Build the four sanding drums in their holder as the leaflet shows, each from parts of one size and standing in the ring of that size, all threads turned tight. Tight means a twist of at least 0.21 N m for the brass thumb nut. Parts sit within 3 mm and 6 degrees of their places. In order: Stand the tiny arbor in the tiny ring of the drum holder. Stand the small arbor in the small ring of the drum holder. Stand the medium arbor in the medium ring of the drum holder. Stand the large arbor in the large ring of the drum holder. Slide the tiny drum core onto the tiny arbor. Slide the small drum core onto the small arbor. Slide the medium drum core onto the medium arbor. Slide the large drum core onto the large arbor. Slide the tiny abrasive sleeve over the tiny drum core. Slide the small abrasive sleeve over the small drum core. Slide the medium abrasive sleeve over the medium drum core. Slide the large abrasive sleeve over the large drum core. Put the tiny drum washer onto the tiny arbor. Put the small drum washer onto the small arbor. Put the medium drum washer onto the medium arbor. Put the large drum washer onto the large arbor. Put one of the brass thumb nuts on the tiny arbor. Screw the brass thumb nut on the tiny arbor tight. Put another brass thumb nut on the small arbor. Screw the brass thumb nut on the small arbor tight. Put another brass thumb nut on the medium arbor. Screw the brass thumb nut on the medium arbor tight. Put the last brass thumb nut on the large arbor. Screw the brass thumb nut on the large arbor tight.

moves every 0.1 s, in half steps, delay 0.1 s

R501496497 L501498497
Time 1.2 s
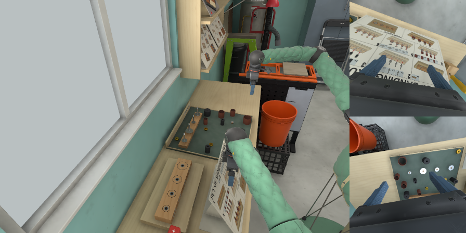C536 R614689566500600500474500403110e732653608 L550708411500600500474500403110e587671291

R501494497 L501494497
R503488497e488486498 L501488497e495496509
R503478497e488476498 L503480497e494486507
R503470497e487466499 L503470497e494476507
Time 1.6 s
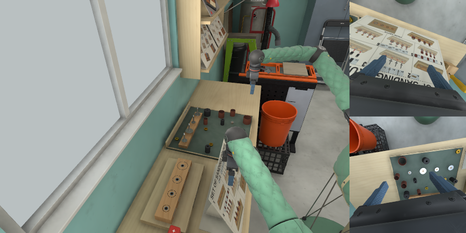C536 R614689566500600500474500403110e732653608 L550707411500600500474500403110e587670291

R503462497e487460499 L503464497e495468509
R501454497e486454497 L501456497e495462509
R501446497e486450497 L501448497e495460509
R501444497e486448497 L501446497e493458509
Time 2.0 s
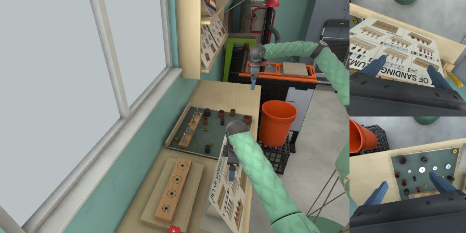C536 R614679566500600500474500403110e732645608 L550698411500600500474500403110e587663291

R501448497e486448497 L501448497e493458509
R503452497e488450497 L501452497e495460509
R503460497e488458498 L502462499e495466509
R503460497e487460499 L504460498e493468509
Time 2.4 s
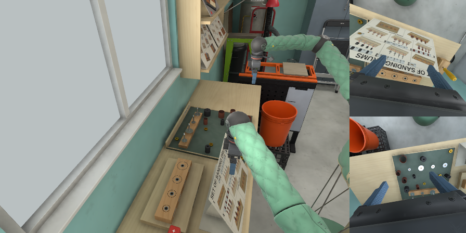C536 R614669566500600500474500403110e732635608 L550687411500600500474500403110e587653291

R501458497e487456499 L503458497e495466509
R501456497e486454497 L501458497e495464509
R503460497e487456499 L501462497e495468509
R503460497e487456499 L503460497e495466509
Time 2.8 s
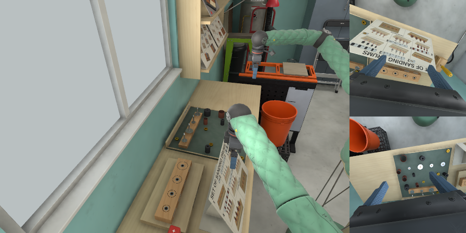C536 R614660566500600500474500403110e732627608 L550679411500600500474500403110e587644291

R503454497e486452497 L503456497e495462509
R503456497e486454497 L501458497e495466509
R503458497e486456497 L501458497e493466509
R501460497e486456497 L503460497e493466509
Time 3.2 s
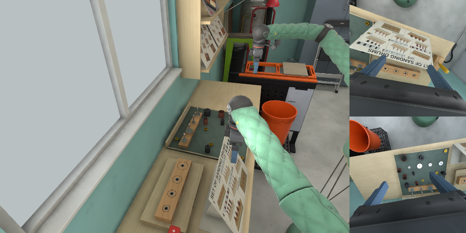C536 R614652566500600500474500403110e732618608 L550670411500600500474500403110e587636291

R501460497e486456497 L503460497e495466509
R503464497e487460499 L501464497e493470509
R503462497e487458499 L501464497e493470509
R501456497e486454497 L501458497e493464509
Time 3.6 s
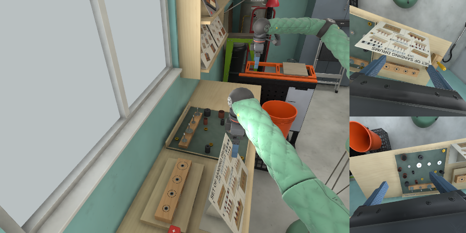C536 R614644566500600500474500403110e732610608 L550662411500600500474500403110e587628291

R503458497e486456497 L503460497e495466509
R503460497e486458497 L503462497e493468509
R503460497e484458498 L503462497e493468509
R501458497e484454498 L501458497e493466509
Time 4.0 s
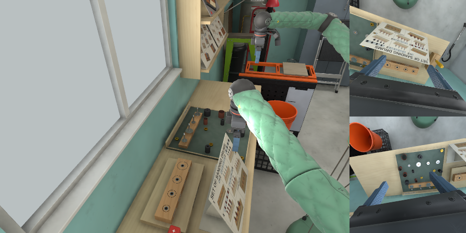C536 R614635566500600500474500403110e732602608 L550654411500600500474500403110e587619291

R503458497e486452497 L501458497e493464509
R503456497e486452497 L503458497e493464509
R503458497e484454498 L503460497e493466509
R502460495e484452498 L503460497e493464509
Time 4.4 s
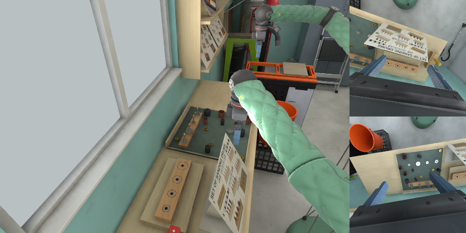C536 R614627566500600500474500403110e732593608 L550645411500600500474500403110e587611291

R502468495e487456499 L503468497e493468509
R501478497e486468497 L501478497e491478508
R501488497 L501490497
hold
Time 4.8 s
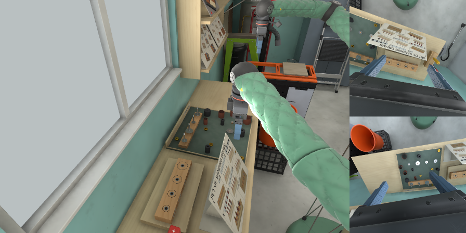C536 R614622566500600500474500403110e732586608 L550640411500600500474500403110e587603291

hold
hold
hold
hold
L508490483
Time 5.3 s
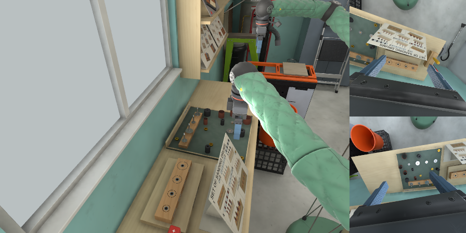C536 R614622566500600500474500403110e732586608 L550640411500600500474500403110e587603291

L515484469
L522476451
L529468435
L535462424
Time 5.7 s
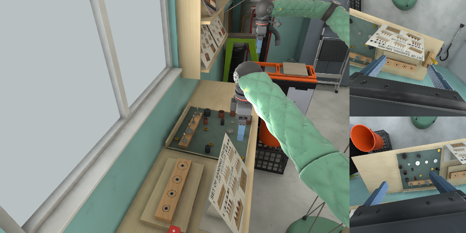C536 R614622566500600500474500403110e732586608 L552637405500600500474500403110e590603286

L538462421e541494448
L534464427e538496453
R502496499 L530468434e536496458
L525476448e528502468
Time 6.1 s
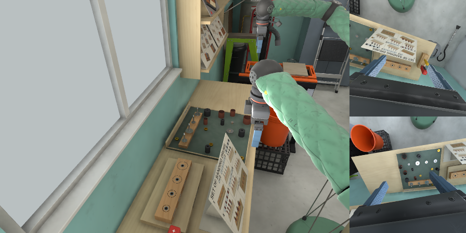C536 R614621566500600500474500403110e732586608 L560629389500600500474500403110e601602272

L520478456e521502478
L515484469
L510488478
L505492487
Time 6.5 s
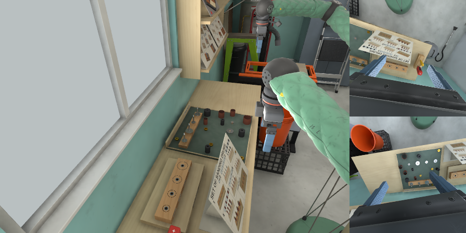C536 R614621566500600500474500403110e732585608 L564625380500600500474500403110e607602265

hold
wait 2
L504498498
hold
L505496496
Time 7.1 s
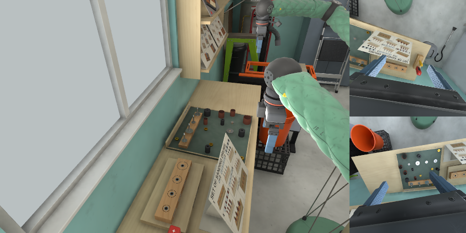C536 R614621566500600500474500403110e732585608 L565625378500600500474500403110e608602264

L505496496
hold
hold
hold
B503502500
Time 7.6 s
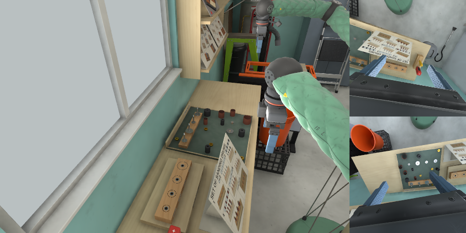C536 R614621566500600500474500403110e732585608 L565624378500600500474500403110e608602264

B508506500
B514510500
B519514500
L495502493 B524518500
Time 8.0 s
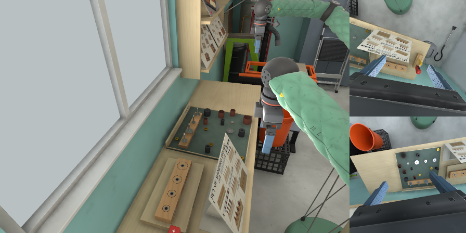C536 R609621564500600500474500403110e728585607 L560624377500600500474500403110e604602263

B528521500
B531523500
B533525500
B533525500
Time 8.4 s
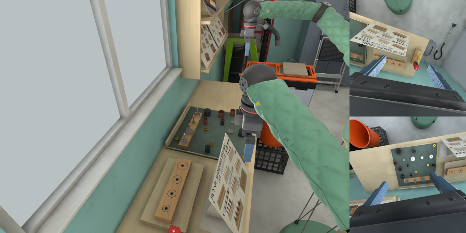C536 R593621558500600500474500403110e713585601 L545625370500600500474500403110e591602257

B533525500
B532524500
B528521500
B525518500
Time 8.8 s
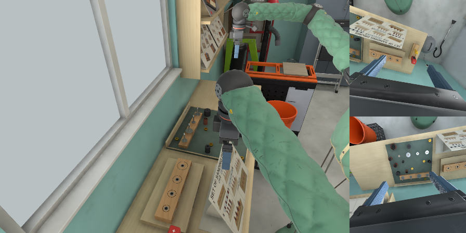C536 R577621551500600500474500403110e698586595 L529624364500600500474500403110e574602250

B520514500
B515511500
B509507500
hold
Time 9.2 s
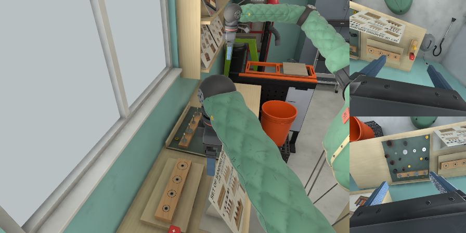C536 R568621548500600500474500403110e688586591 L519625360500600500474500403110e564602246

hold
hold
hold
hold
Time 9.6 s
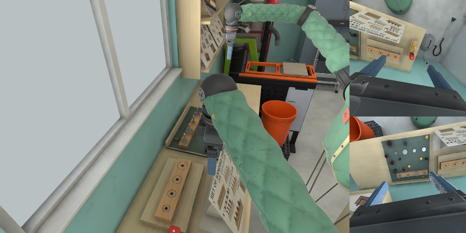C536 R569621548500600500474500403110e687586590 L520624360500600500474500403110e563602246

hold
hold
hold
hold
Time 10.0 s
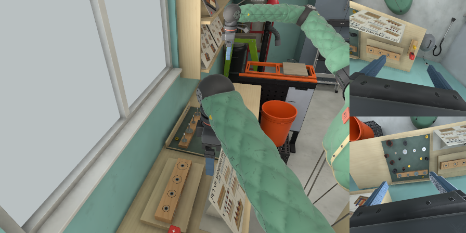C536 R568621548500600500474500403110e686585590 L519625360500600500474500403110e563602246

hold
R496514502500500500460
R485534506500500500460
R474558511500500500460 L499500498
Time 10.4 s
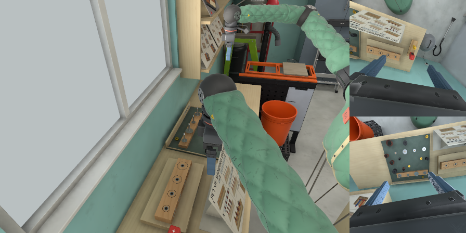C536 R568623548500600500474500403104e686586590 L520624360500600500474500403110e563602246

R468576516500502500460e465504500
R464586518500502500463e462502499
R464588518e458504499
R465590520e454508498
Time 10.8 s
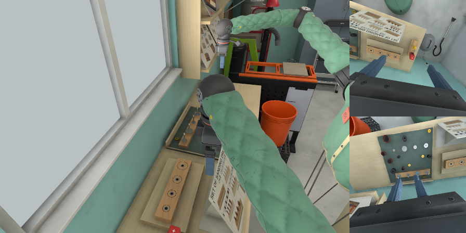C536 R559642552501600499473500404032e681588591 L519625360500600500474500403110e563602246

R464590518501502502500e446510497
R462592519e444508496
R462590519e439508494
R460592519e436510493
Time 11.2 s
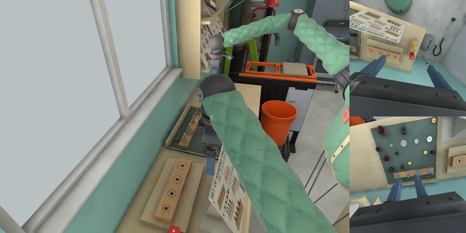C536 R551662557500600500472500404032e674590591 L519624360500600500474500403110e563602246

R460592519501502502500e433514492
R460592519e432512490
R462592519
R462590519
